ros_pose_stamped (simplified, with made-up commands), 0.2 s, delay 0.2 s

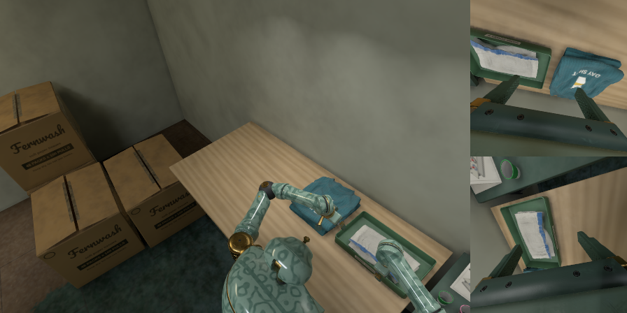R 502 -168 253, 32 1 -95, -95 0 -32, 110. L 522 123 250, 41 1 -91, -1 100 0, 110. Base. Camera -177 -338 1428, 36 65 -67, 80 -58 -14
right_pose: {position: {x: 0.5019, y: -0.1685, z: 0.2534}, orientation: {x: -0.699, y: 0.697, z: -0.111, w: 0.115}}
right_gripper: {position: 0.1096}
left_pose: {position: {x: 0.5215, y: 0.1231, z: 0.2499}, orientation: {x: -0.003, y: 0.978, z: 0.003, w: 0.207}}
left_gripper: {position: 0.1100}
base: {forward: 0.0000, left: 0.0000, turn_left: 0.000}

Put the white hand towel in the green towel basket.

right_pose: {position: {x: 0.4649, y: -0.1691, z: 0.2740}, orientation: {x: -0.699, y: 0.695, z: -0.116, w: 0.121}}
right_gripper: {position: 0.1100}
left_pose: {position: {x: 0.4768, y: 0.1436, z: 0.2717}, orientation: {x: -0.002, y: 0.978, z: 0.004, w: 0.210}}
